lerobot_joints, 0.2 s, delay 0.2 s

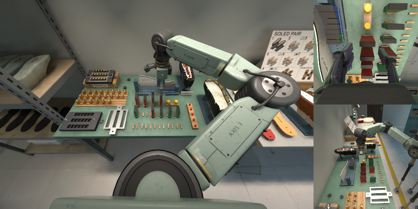R joints 58 107 -79 108 -71 94 -40, 686 -14 143, 1 0 -100, -100 -3 -1, 63. Torso joints 618. Base. Head 1 50. Camera 233 2 543, 64 1 -77, 2 -100 0
{"j1.pos": 58.3, "j2.pos": 106.6, "j3.pos": -79.1, "j4.pos": 107.7, "j5.pos": -71.5, "j6.pos": 94.5, "j7.pos": -39.9, "grip.pos": 52, "t1.pos": 618.4, "forward.pos": 0.0, "left.pos": 0.0, "turn_left.pos": 0.0, "pan.pos": 1.2, "tilt.pos": 50.3}

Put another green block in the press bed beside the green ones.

{"j1.pos": 67.6, "j2.pos": 105.6, "j3.pos": -75.8, "j4.pos": 123.4, "j5.pos": -69.3, "j6.pos": 92.7, "j7.pos": -33.3, "grip.pos": 52, "t1.pos": 618.3, "forward.pos": 0.0, "left.pos": -0.1, "turn_left.pos": 0.0, "pan.pos": 1.2, "tilt.pos": 50.3}
